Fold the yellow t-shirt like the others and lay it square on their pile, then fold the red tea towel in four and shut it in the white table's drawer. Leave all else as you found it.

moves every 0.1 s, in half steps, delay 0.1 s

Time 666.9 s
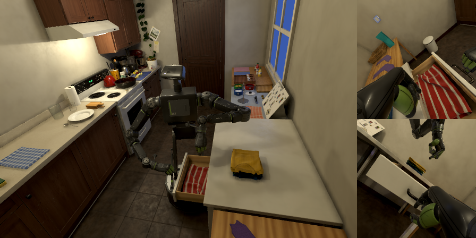C529 R470765513556581486579442481005t515532624i515562625m507544574r491541566l479539560e383712580 L518714508500600500525500597000t521456580i518453624m506456574r490460566l477461560e601666544

R564500486
R564500486i499504501
R564500486i499504501
R561500487i499503501
R561500487
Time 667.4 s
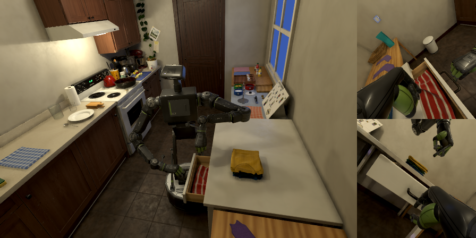C529 R487766509556581486579442481006t515532624i515563625m507544574r491541566l479539560e392715572 L518714508500600500525500597000t521456580i518453624m506456574r490460566l477461560e601666544

R560500488
R557500488502500501500i499503501e536502467
R553500490i499502501e533500468
R549498489
R545498491 L500498503
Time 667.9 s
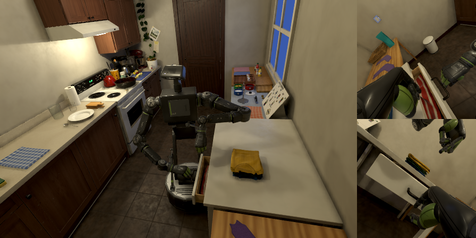C529 R501766506556582486579442481006t515532624i515562626m507544574r491541566l479539560e401717565 L518714508500600500525500597000t521456580i518453624m506456574r490460566l477461560e601666544

R541498493i499503500
R536500494
R534500494
R531498495
R529498496
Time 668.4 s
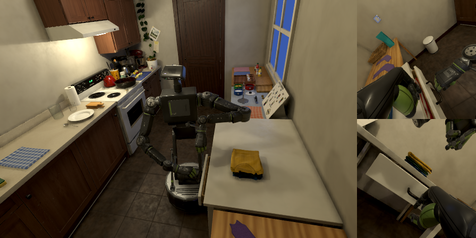C529 R511766504556582486579442481005t515532624i515560626m507544574r491541566l479539560e409718561 L518714508500600500525500597000t521456580i518453624m506456574r490460566l477461560e601666544

R527498496i499505500
R524498497
R521498497
R520496498
R516496500i499506501
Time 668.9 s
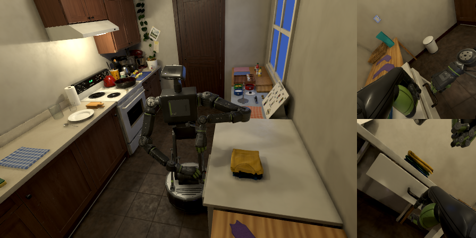C529 R517766502556582486579442481005t515532624i516561625m507544574r491541566l479539560e414718559 L518714508500600500525500597000t521456580i518453624m506456574r490460566l477461560e601666544

R513496500i498506501
R510496501
R508496499
Ri498506501
hold
